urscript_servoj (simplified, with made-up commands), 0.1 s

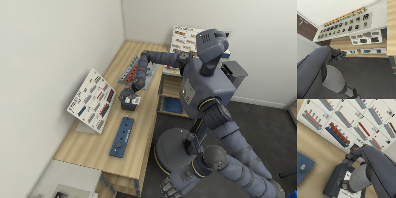R joints 69 46 -83 124 37 -94 94, 494 -173 120, 0 0 -100, 94 -33 0, 40, tips 15 19 124, 23 74 125, 6 74 125, -10 40 66, -21 39 60. L joints 127 111 -90 136 -98 94 -144, 328 442 316, 0 0 -100, -97 -26 0, 96, tips 15 12 123, 21 -106 124, 4 -106 125, -13 -107 122, -28 -104 102. Torso joints 698. Base. Camera 475 560 990, -13 -64 -76, -98 17 2
right: servoj([1.2118, 0.8106, -1.4526, 2.1578, 0.6432, -1.6380, 1.6414])
right: rq_move(149)
right: set_thumb([0.015, 0.019, 0.124])
right: set_index([0.023, 0.074, 0.125])
right: set_middle([0.006, 0.074, 0.125])
right: set_ring([-0.010, 0.040, 0.066])
right: set_little([-0.021, 0.039, 0.060])
left: servoj([2.2146, 1.9404, -1.5777, 2.3675, -1.7102, 1.6443, -2.5113])
left: rq_move(0)
left: set_thumb([0.015, 0.012, 0.123])
left: set_index([0.021, -0.106, 0.124])
left: set_middle([0.004, -0.106, 0.125])
left: set_ring([-0.013, -0.107, 0.122])
left: set_little([-0.028, -0.104, 0.102])
set_torso([0.698])
set_base([0.000, 0.000, 0.0000])

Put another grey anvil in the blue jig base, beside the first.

right: servoj([1.1765, 0.9781, -1.4308, 2.2483, 0.6391, -1.5990, 1.6328])
left: servoj([2.2145, 1.9411, -1.5778, 2.3682, -1.7111, 1.6443, -2.5117])
set_base([0.000, 0.000, -0.0001])
